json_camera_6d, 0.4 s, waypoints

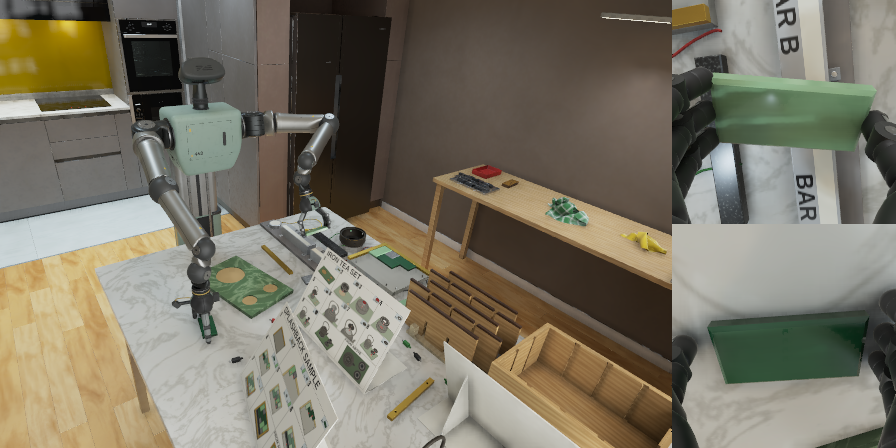R -466 361 1513, -7 88 48, -42 -46 78, 122, tips 0 -71 145, 23 69 146, 0 69 147, -23 69 146. L -91 20 1915, 25 95 20, -89 31 -33, 98, tips 0 63 145, 23 -53 146, 0 -53 146, -23 -53 147. Base. Camera 1080, 7 -88 -47
{"right": {"position": [-0.466, 0.361, 1.513], "rotation": [-0.903, 0.146, -0.404, -0.423, -0.461, 0.780], "gripper": 0.122, "thumb": [0.000, -0.071, 0.145], "index": [0.023, 0.069, 0.146], "middle": [0.000, 0.069, 0.147], "ring": [-0.023, 0.069, 0.146]}, "left": {"position": [-0.091, 0.020, 1.915], "rotation": [0.374, 0.097, -0.922, -0.892, 0.309, -0.329], "gripper": 0.098, "thumb": [0.000, 0.063, 0.145], "index": [0.023, -0.053, 0.146], "middle": [0.000, -0.053, 0.146], "ring": [-0.023, -0.053, 0.147]}, "base": [0.000, 0.000, 0.000]}

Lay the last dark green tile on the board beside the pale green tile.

{"right": {"position": [-0.468, 0.363, 1.514], "rotation": [-0.903, 0.144, -0.404, -0.422, -0.468, 0.776], "gripper": 0.107, "thumb": [0.000, -0.062, 0.145], "index": [0.023, 0.059, 0.146], "middle": [0.000, 0.060, 0.147], "ring": [-0.023, 0.059, 0.146]}, "left": {"position": [-0.090, 0.020, 1.914], "rotation": [0.374, 0.098, -0.922, -0.892, 0.310, -0.328], "gripper": 0.083, "thumb": [0.000, 0.038, 0.146], "index": [0.023, -0.040, 0.147], "middle": [0.000, -0.041, 0.147], "ring": [-0.023, -0.040, 0.147]}, "base": [0.000, 0.000, 0.000]}
